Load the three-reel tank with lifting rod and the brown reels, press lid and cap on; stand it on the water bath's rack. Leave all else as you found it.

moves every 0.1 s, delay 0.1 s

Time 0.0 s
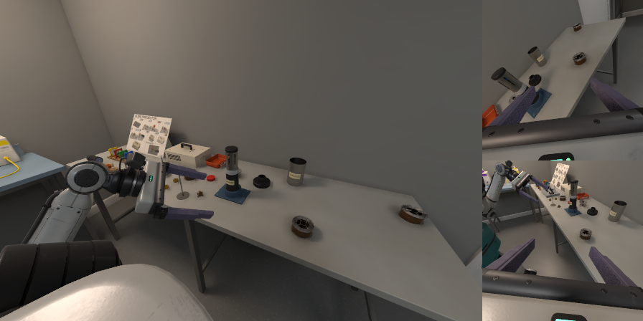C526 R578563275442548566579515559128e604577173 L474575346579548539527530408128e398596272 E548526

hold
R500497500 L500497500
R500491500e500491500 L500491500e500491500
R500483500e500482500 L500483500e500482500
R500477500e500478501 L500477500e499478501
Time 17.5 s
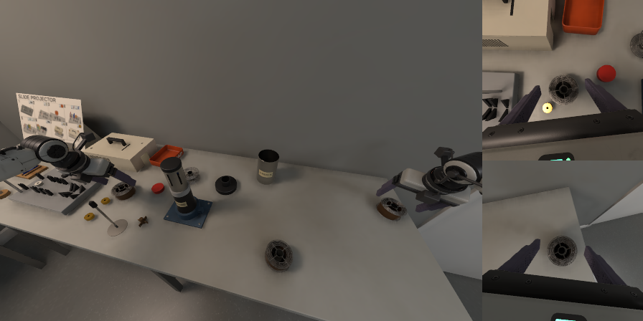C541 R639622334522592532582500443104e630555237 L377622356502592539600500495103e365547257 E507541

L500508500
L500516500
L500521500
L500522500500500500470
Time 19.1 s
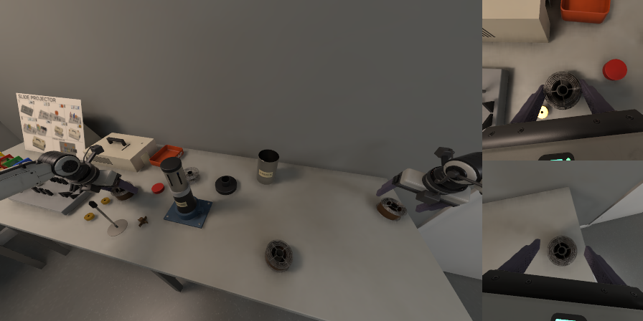C541 R639622334523592532582500443104e630555237 L378631354502592539600500495078e365548255 E507541

L507454483500495499500
L507452482500491499500
L506454482500487500500
L504460483499484500500
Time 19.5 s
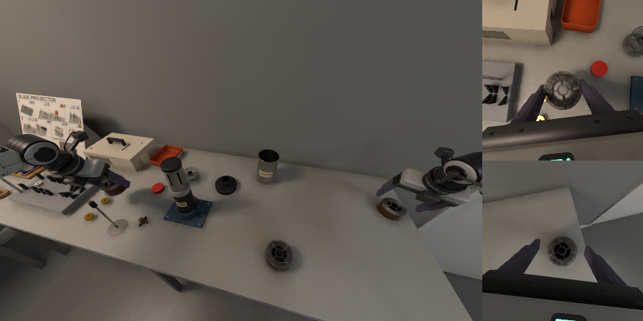C541 R639622334523592532582500443104e630555237 L381612347498592539600500506078e362540248 E507541

L503466485499482500500
L502472487500482500500
L502477487500482500500
L502482486500482500500
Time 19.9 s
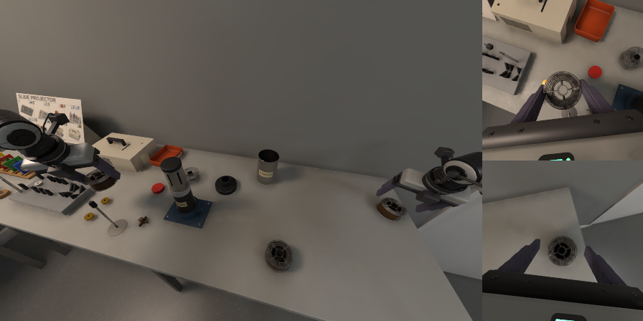C541 R639622334523592532582500443104e630555237 L382598340487592537595500532078e361538246 E507541

L503485485500482500500
L503488483500482500500
L504490481500483500500
L506494475500483499500
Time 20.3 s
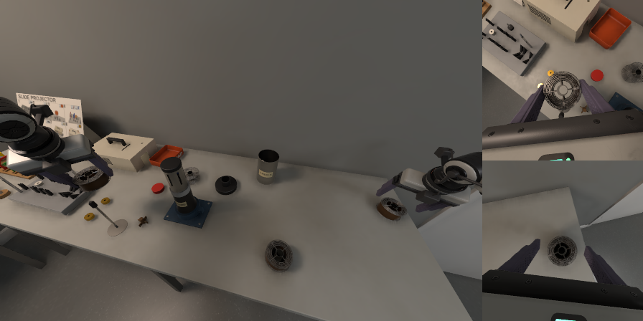C541 R639622334522592532582500443104e630555237 L383592333478592532583500556078e361537246 E507541

L509498469499484499500
L509502470499489500500
L508505475499494500500
L505504485
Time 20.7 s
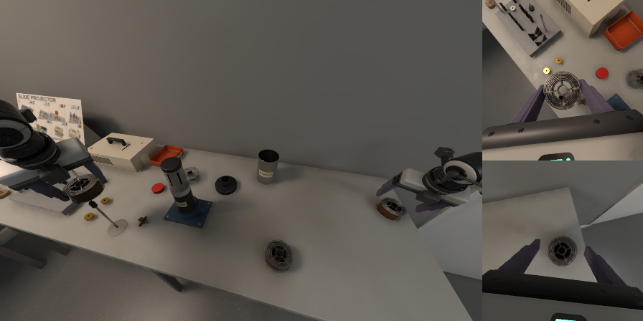C541 R639622334522592532582500443104e630555237 L387591321472592527570500572078e361535242 E507541

hold
hold
hold
hold
